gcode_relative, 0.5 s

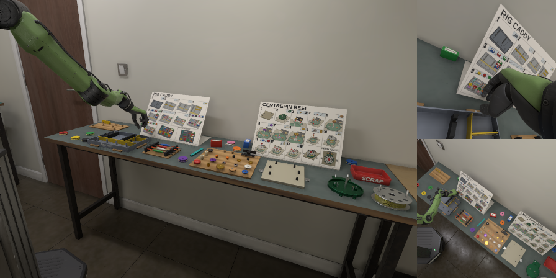R 455 -553 83, 3 -11 -99, 50 -86 11, 15, tips 15 32 124, 24 62 125, 7 62 125, -10 40 66. Base. Camera -904 -597 455, 91 -26 -32, -26 -96 3

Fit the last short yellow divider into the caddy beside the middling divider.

G91 G1 X1.5 Y0.6 Z0.0 A0.0 B0.0 C0.0 S15.0
M100 (base) 132.6 17.4 15.4
